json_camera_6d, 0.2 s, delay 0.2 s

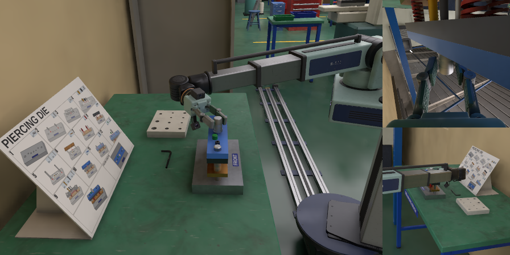R 74 -19 876, 50 50 -70, 87 -26 43, 32. Base. Camera 556, -4 -89 -46
{"arm": {"position": [0.074, -0.019, 0.876], "rotation": [-0.036, 0.825, 0.565, 0.866, -0.256, 0.430], "gripper": 0.032}, "base": [0.000, 0.000, 0.000]}

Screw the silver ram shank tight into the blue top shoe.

{"arm": {"position": [0.073, -0.067, 0.849], "rotation": [-0.132, 0.724, 0.678, 0.846, -0.274, 0.457], "gripper": 0.032}, "base": [0.000, 0.000, 0.000]}
